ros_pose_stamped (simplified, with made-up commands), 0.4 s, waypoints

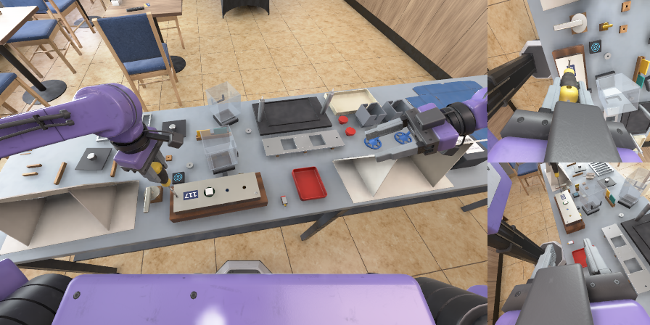R 399 -315 322, 0 82 -57, 100 0 0, 56. L 367 223 253, 1 1 -100, 98 -21 1, 32. Base. Head 0 57. Camera 119 0 682, 54 0 -84, 0 -100 0
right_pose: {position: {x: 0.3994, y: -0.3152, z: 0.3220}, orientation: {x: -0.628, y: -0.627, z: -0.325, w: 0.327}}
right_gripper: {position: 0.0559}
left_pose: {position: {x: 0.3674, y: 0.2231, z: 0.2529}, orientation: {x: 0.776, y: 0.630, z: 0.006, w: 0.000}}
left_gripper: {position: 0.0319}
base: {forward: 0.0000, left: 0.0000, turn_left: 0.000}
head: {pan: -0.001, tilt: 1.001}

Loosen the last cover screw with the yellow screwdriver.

right_pose: {position: {x: 0.3996, y: -0.3153, z: 0.3217}, orientation: {x: -0.630, y: -0.627, z: -0.324, w: 0.325}}
left_pose: {position: {x: 0.3681, y: 0.2188, z: 0.2683}, orientation: {x: 0.810, y: 0.587, z: 0.005, w: 0.000}}
left_gripper: {position: 0.0224}
base: {forward: 0.0000, left: 0.0000, turn_left: 0.001}
head: {pan: 0.002, tilt: 0.986}
